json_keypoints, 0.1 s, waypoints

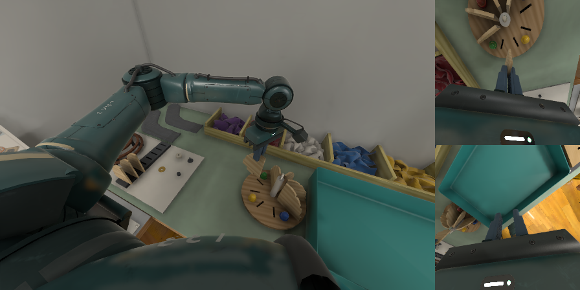R 360 -357 1101, -1 1 -100, -51 -86 0, 24. L 448 57 978, 0 0 -100, -86 51 0, 4. Base. Head 26 43. Camera 104 36 1324, 66 32 -68, 44 -90 0
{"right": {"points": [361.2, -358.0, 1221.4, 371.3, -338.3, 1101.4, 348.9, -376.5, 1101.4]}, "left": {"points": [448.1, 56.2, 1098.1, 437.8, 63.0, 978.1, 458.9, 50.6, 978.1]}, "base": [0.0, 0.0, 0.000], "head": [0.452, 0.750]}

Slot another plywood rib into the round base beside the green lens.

{"right": {"points": [360.9, -358.5, 1221.0, 371.3, -338.3, 1101.1, 349.0, -376.6, 1100.9]}, "left": {"points": [450.4, 11.8, 1065.3, 442.0, 17.2, 945.3, 459.6, 6.7, 945.4]}, "base": [-0.4, -0.5, 0.000], "head": [0.450, 0.747]}
